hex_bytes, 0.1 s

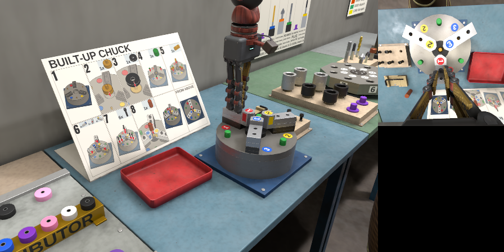R 134 355 802, 0 100 0, -71 0 -70, 17. Camera 507, 0 47 88, 100 -1 0

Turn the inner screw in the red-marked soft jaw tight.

8057F87FC7FF801A45EF0
